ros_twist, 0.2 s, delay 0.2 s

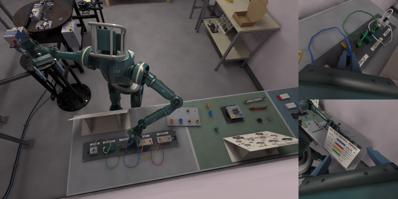R 331 -262 1361, 35 74 -58, 93 -19 32, 110. L 478 278 926, 65 -29 -71, -41 -91 -1, 12. Base. Camera 665 489 2099, -46 -15 -88, -36 93 3

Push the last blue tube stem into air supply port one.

right_twist: {linear: {x: 0.000, y: 0.000, z: 0.000}, angular: {x: 0.00, y: 0.00, z: 0.00}}
right_gripper: {position: 0.110}
left_twist: {linear: {x: 0.000, y: 0.000, z: 0.000}, angular: {x: 0.00, y: 0.00, z: 0.00}}
left_gripper: {position: 0.027}
cmd_vel: {linear: {x: 0.000, y: 0.000}, angular: {z: 0.00}}
